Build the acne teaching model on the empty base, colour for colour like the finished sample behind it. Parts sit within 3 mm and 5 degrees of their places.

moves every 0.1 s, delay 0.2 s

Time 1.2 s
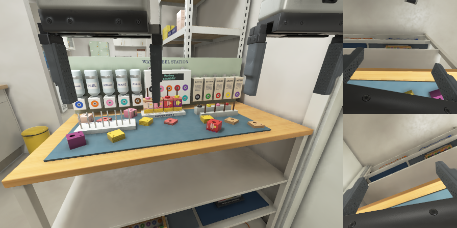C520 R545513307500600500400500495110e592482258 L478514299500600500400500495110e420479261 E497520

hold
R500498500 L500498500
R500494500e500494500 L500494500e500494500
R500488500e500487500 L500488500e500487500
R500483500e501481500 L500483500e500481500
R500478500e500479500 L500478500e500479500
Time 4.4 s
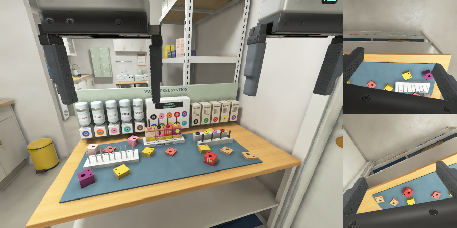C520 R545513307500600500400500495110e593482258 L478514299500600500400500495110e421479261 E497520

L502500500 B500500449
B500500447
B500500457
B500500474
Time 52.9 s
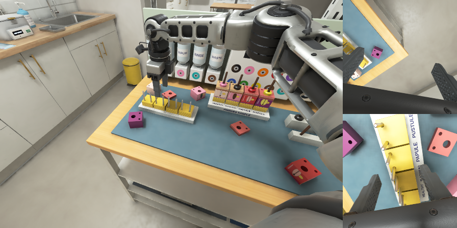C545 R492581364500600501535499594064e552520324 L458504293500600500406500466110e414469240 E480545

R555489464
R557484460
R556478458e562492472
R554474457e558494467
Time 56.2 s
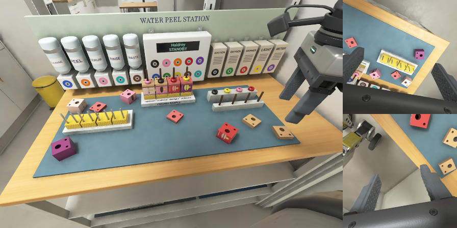C545 R560551304500600500535500594064e621529275 L458505293500600500406500466110e414469243 E480545

B500500423
B500500427
L499500500 B500500432
B500500438
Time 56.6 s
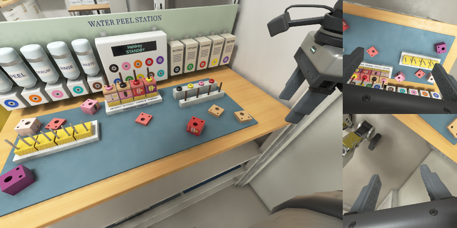C545 R560551304500600500535500594064e621529276 L458505293500600500406500466110e414469242 E480545

B500500445
B500500453
B500500462
B500500471
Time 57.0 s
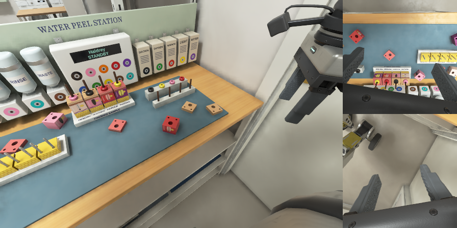C545 R560551304500600500535500594064e619529279 L458505293500600500406500466110e414469240 E480545

B500500480
R499500501 L499500499 B500500490
hold
hold
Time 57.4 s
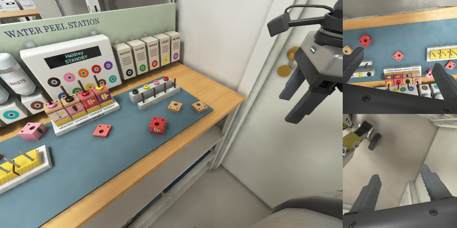C545 R560551304500600500535500594064e619529279 L458505293500600500406500466110e413469240 E480545

hold
hold
E503500
E520500
E545500
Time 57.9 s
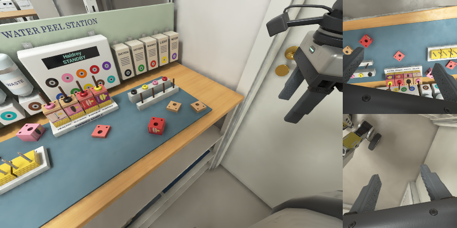C545 R560551304500600500535500594064e619528279 L458505293500600500406500466110e413469240 E480545

E564500
E563500
E543500
hold
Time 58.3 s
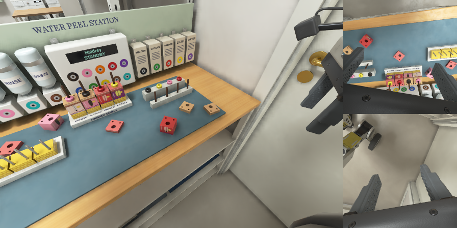C545 R572551292500600500551500586064e626528257 L470505299500600500401500483110e417469255 E490545

hold
hold
hold
hold
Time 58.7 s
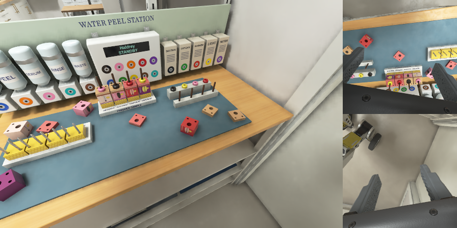C545 R579551284500600500561500580064e628528242 L478505302500600500400500494110e420469264 E497545

hold
L507508507500495500460
L517517515500488500460
L530530527500478500469
L540538536500471500500
